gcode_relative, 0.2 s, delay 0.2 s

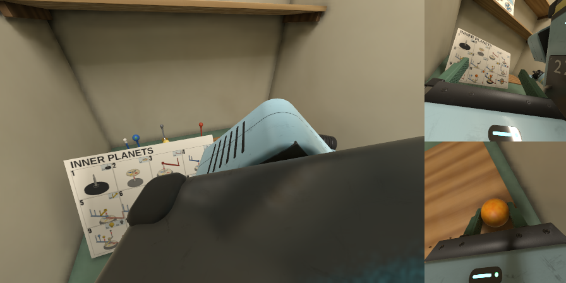R -172 -739 45, 14 -63 -76, -97 -25 2, 53. L 290 -2 181, 15 -94 29, -98 -10 17, 110. Base. Head -80 37. Camera 119 -86 551, 14 -79 -60, -98 -18 0

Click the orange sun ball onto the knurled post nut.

T1 G91 G1 X0.1 Y0.0 Z13.0 A0.0 B0.0 C0.0 S42.8
